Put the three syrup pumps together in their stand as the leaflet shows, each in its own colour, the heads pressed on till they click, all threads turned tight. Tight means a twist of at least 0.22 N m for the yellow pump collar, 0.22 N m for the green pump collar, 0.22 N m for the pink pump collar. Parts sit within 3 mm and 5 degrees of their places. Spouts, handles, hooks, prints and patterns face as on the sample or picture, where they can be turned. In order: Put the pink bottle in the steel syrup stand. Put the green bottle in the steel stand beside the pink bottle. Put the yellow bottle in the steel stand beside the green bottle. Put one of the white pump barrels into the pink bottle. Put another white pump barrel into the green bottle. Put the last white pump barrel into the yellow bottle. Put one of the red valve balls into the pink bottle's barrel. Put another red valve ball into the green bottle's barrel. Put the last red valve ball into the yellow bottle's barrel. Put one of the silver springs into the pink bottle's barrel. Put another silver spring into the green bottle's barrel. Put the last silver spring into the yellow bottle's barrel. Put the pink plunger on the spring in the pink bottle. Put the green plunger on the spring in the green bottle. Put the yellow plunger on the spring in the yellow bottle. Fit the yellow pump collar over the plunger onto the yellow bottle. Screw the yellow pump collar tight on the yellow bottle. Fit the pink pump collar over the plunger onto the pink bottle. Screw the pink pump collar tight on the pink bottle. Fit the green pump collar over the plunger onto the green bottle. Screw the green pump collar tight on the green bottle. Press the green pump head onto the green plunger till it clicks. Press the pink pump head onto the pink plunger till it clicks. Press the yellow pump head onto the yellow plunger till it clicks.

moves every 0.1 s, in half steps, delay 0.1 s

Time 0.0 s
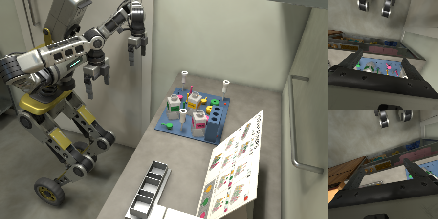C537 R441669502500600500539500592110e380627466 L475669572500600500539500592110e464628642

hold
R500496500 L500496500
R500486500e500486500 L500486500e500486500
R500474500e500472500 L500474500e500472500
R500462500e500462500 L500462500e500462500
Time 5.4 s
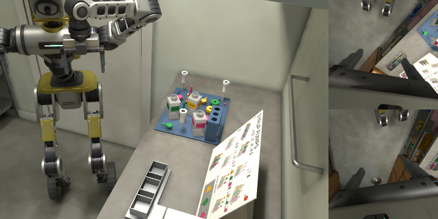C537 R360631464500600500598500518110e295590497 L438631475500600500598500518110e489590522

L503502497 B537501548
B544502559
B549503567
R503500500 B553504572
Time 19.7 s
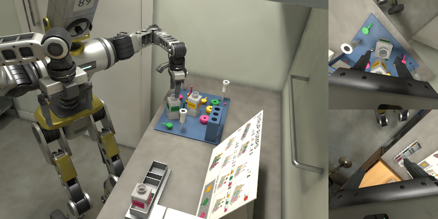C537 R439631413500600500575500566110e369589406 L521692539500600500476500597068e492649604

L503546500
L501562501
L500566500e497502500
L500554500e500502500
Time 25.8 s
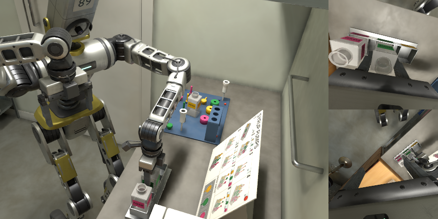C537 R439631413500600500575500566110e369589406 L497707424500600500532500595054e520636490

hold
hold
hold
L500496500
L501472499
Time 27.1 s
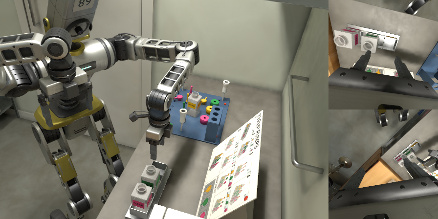C537 R439631413500600500575500566110e369590406 L504686439501600499534501594068e529624507

L551508623501506501500
L551508623501506499500
L550508624501506499500
L551508623503506500500
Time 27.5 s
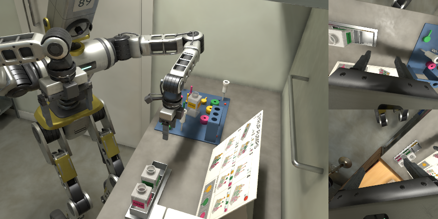C537 R439631413500600500575500566110e369590406 L514687466500600499538501592068e535626535

L553508624503506500500
L551508623501506501500
L551508623501506501500
L551508623501506499500
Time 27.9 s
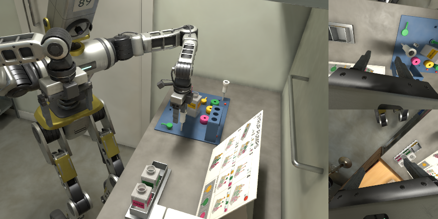C537 R439631413500600500575500566110e369590406 L525689492500600499542501591068e531631565

L551508623501506499500
L551508623503506500500
L553508621503506500500e423534579
L550508618500506500500e425536566
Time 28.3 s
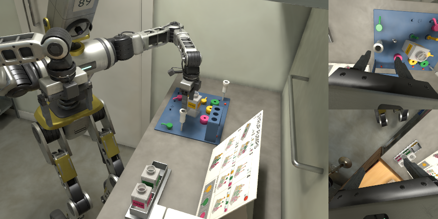C537 R439631413500600500575500566110e369590406 L536690519500600499546501589068e516638588

L547506613500506500500e435530548
L538506591
L527504563501502499500
L514502531
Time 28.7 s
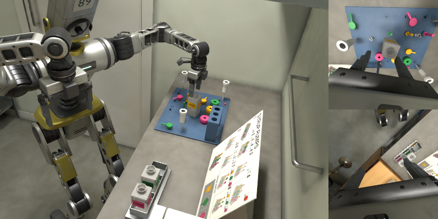C537 R439631413500600500575500566110e369590406 L545692542500600499550501587068e502644600

hold
hold
hold
hold
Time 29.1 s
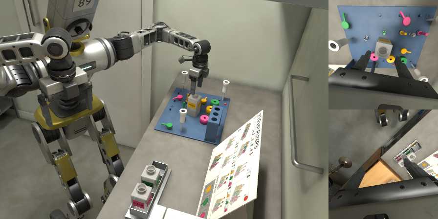C537 R439631412500600500575500566110e369590406 L547692546500600499550500586068e500644601

L501522499
L501548499
L500564500
L499566499e501502499
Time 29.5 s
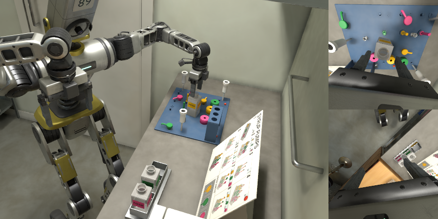C537 R439631413500600500575500566110e369590406 L547697546500600500550500587068e500644601

L500554500
L500538500
L500520500
hold
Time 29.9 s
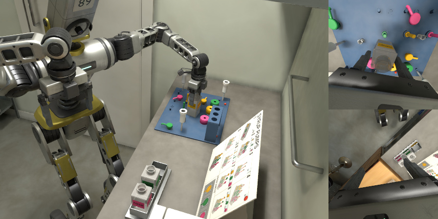C537 R440631413500600500575500566110e369589406 L547709546500600500550500586068e500644601

hold
L500500500500500500483
hold
hold
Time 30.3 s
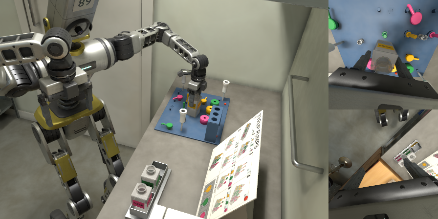C537 R439631413500600500575500566110e369589406 L547710546500600500550500587055e501644600

hold
hold
L500500500500500500495
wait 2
L493472487
L486442471
L478416451499498499500e516500490
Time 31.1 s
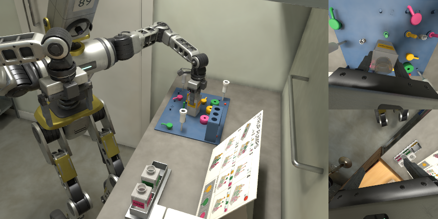C537 R440631413500600500575500566110e369590406 L546706544500600500550500587054e501644600

L472402436497496500500e530500479
L468394426497494500500e546488467
L466396422497494500500e555478459
L459418409497496500500e562472446
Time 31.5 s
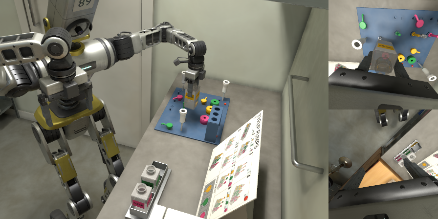C537 R439631413500600500575500566110e369589406 L540684530501600498547501588054e507642596

L454442394497494500500
L449474383496494498500
L446500377494494500500
L446522377494494500500
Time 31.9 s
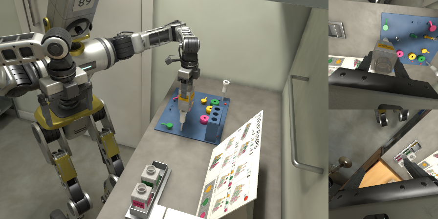C537 R439631412500600500575500566110e369589406 L530674507502600496544503590054e521634582

L447536379493492498500
L449542380493492498500
L449542380493492498500e531480373
L449544380493492498500e520486367
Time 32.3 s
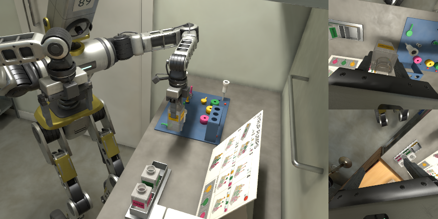C537 R439631413500600500575500566110e369589406 L519681481504600493539505592054e533628558

L449544380493492498500e508494367
L450542382494494500500
L454540389494494500500
L465538414496494498500
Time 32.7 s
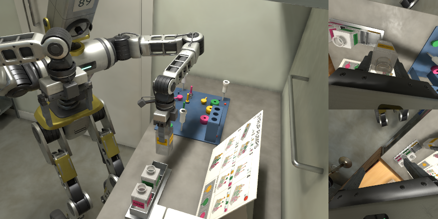C537 R439631413500600500575500566110e369590406 L507690455505599490534508594054e535626529

L477532444496496498500
L491518473
hold
hold
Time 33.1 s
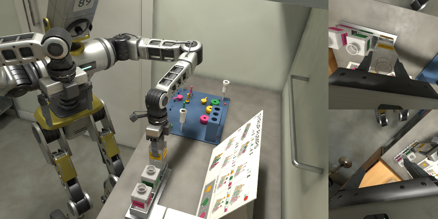C537 R439631413500600500575500566110e369590406 L503695445506599488532509594054e532629515

hold
hold
L500514500
L500524503
L498520507
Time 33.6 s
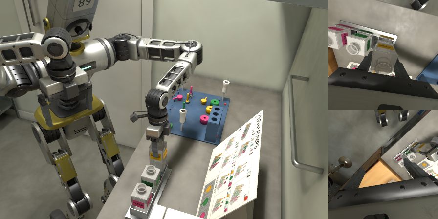C537 R439631413500600500575500566110e369590406 L503696445506599488532510594054e532629515

L497506508
L497500506503500500500
L501502499507500502500
L504506493515500507500
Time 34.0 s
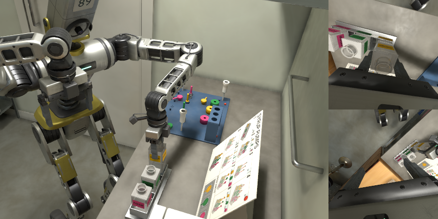C537 R439631413500600500575500566110e369590406 L503699446506599488532510594054e533630515

L506510489521500510500
L504510490515500507500
L503510494
hold
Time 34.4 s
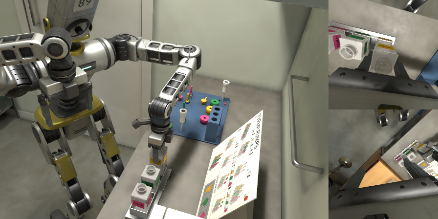C537 R439631412500600500575500566110e369590406 L504701444500600500531500595054e531632510

hold
hold
L500516500500500500490
L501532499
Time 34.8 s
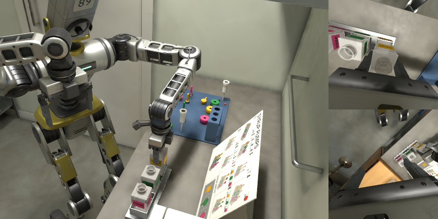C537 R439631413500600500575500566110e369590406 L504701444500600500531500595054e531632510

L501534499
L501524499
L500514500
L500506500500500500514
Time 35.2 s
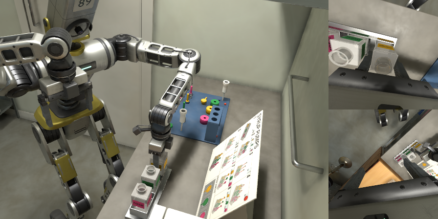C537 R439631413500600500575500566110e369590406 L504707444500600500532500595054e530635509

L500500500
hold
hold
L500494500
L500472500e501478504
